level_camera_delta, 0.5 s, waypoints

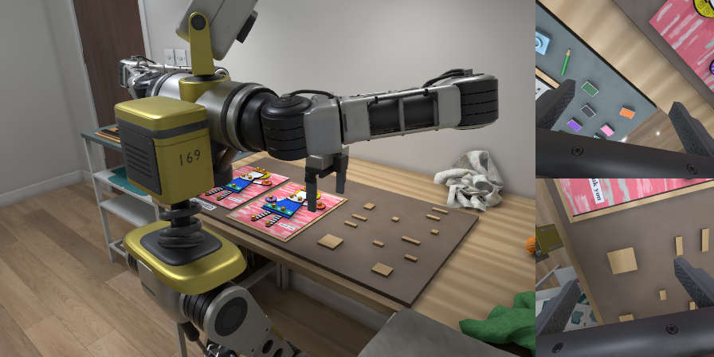R 127 425 857, 0 100 0, 66 0 75, 110. L -178 425 1401, 0 100 0, -20 0 -98, 110. Base. Camera 555, -1 40 92, 100 3 0

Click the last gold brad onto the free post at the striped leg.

done
